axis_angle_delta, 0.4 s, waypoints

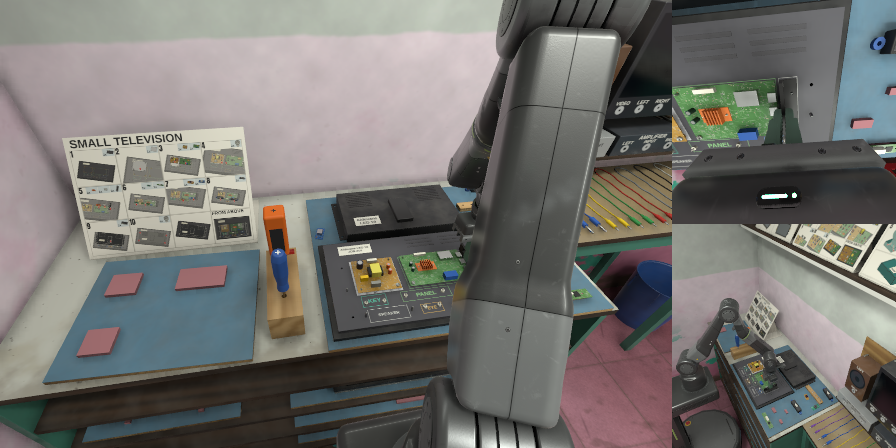R 468 -250 62, 0 0 -100, -2 -100 0, 4. Base. Camera -10 163 637, 74 -14 -66, -18 -98 0

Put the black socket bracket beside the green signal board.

position: 0.0 0.0 -0.6; gripper: 3.6
base: 0.0 0.0 0.0
